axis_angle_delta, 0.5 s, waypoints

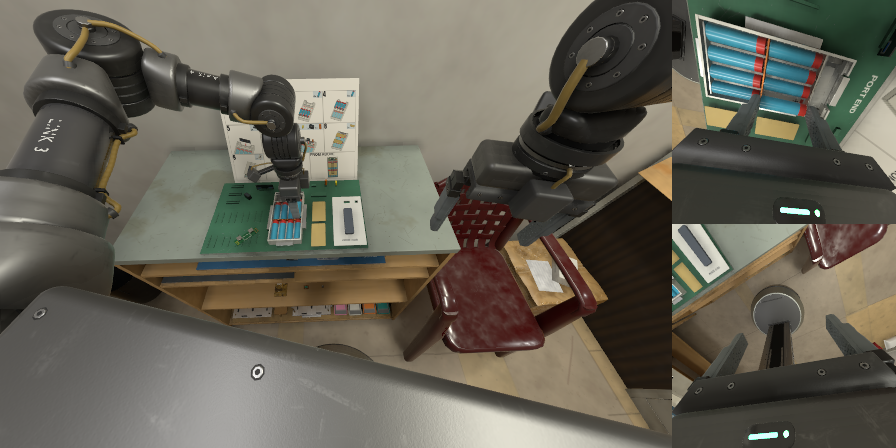R 337 -146 1171, 0 0 -100, 0 -100 0, 110. L 512 216 935, 0 0 -100, 97 26 0, 64. Base. Camera 121 15 1431, 57 12 -81, 21 -98 0

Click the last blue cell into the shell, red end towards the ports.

right position: 0.0 0.0 0.0
left position: 0.0 0.0 -1.2; gripper: 5.5
base: 0.0 0.0 0.0
